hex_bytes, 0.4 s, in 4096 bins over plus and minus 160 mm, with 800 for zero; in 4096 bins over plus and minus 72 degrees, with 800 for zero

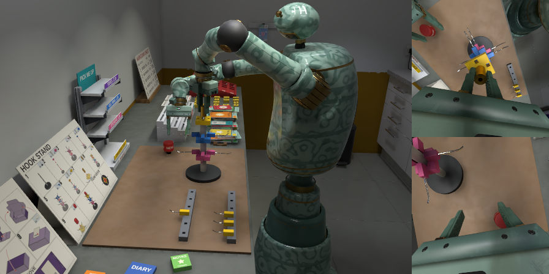R -122 616 1546, -2 90 -43, -100 0 5, 77. L -8 452 1378, 0 100 0, 72 0 -69, 24. Base. Camera 1549, 0 38 92, 100 0 0

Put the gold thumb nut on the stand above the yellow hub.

8008008008008008004DF806802834800800800FFF800800800
